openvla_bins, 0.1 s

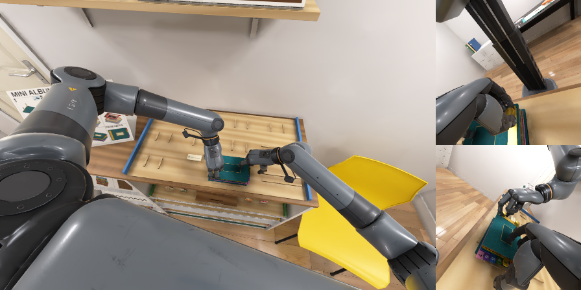R 141 102 711, -15 51 85, -94 -34 4, 47, tips 17 3 123, 27 90 124, 6 44 75, -13 40 67. L -26 109 694, 0 56 83, -28 -80 54, 13, tips 17 -32 123, 25 -63 124, 6 -62 124, -13 -40 60. Base. Head 19 56. Camera 706, 0 -56 -83

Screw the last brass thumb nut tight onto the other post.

128 128 128 128 128 128 118 128 128 128 128 128 128 128 128 128 128 128 128 128 128 127 128 137 142 0 128 128 128 128 128 128 128 128 128 128 128 128 128 128 128 128 128
